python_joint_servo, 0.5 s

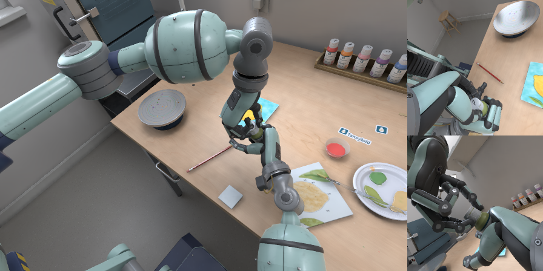R joints 24 13 -32 86 95 -24 -5, 593 53 870, 5 97 -23, 94 4 35, 12, tips 15 8 124, 20 34 73, 6 34 72, -9 30 67. L joints 87 10 -84 68 95 -103 -156, 578 8 926, 29 -31 -91, 77 -48 41, 18, tips 14 -29 124, 24 -62 125, 7 -63 125, -10 -40 63. Torso joints 357. Camera 296 -185 1354, 36 51 -78, 65 -74 -18
right.servo_j([0.415, 0.228, -0.554, 1.499, 1.665, -0.420, -0.096])
right.gripper.move(0.012)
right.move_thumb(0.015, 0.008, 0.124)
right.move_index(0.020, 0.034, 0.073)
right.move_middle(0.006, 0.034, 0.072)
right.move_ring(-0.009, 0.030, 0.067)
left.servo_j([1.521, 0.169, -1.458, 1.186, 1.653, -1.801, -2.717])
left.gripper.move(0.018)
left.move_thumb(0.014, -0.029, 0.124)
left.move_index(0.024, -0.062, 0.125)
left.move_middle(0.007, -0.063, 0.125)
left.move_ring(-0.010, -0.040, 0.063)
torso.move(0.357)

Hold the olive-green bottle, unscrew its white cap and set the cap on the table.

right.servo_j([0.416, 0.229, -0.555, 1.500, 1.663, -0.419, -0.092])
right.gripper.move(0.014)
right.move_thumb(0.015, 0.007, 0.124)
right.move_index(0.020, 0.037, 0.067)
right.move_middle(0.007, 0.036, 0.068)
right.move_ring(-0.009, 0.034, 0.061)
left.servo_j([1.367, 0.334, -1.253, 1.216, 1.907, -1.502, -1.955])
left.gripper.move(0.003)
left.move_thumb(0.018, -0.055, 0.114)
left.move_index(0.022, -0.047, 0.120)
left.move_middle(0.006, -0.049, 0.119)
left.move_ring(-0.010, -0.041, 0.058)
